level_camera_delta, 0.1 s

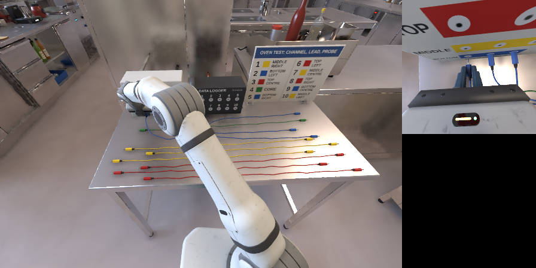R -284 537 674, -3 86 51, 100 0 4, 12. Base. Head 3 46. Camera 591, 0 72 70, 100 0 0

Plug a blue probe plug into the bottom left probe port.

R500500509500500500488 B500500500
